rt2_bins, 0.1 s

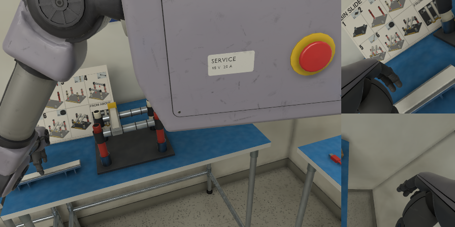R 606 -246 1098, -6 -19 -98, 86 -50 4, 96, tips 15 -12 123, 26 105 124, 5 106 125, -16 106 122, -40 102 103. L 403 591 918, 0 0 -100, -96 -30 0, 51, tips 14 -14 124, 23 -80 125, 5 -80 125, -11 -40 66, -27 -38 60. Base. Camera -366 105 1558, 85 1 -53, -5 -99 -9

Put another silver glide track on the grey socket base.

0 128 128 128 128 128 128 0 128 128 128 128 128 128 128 128 128 128 128 128 128 128 128 128 128 120 128 128 128 132 128 126 128 128 131 128 128 131 128 128 128 128 128 128 128 128 128 128
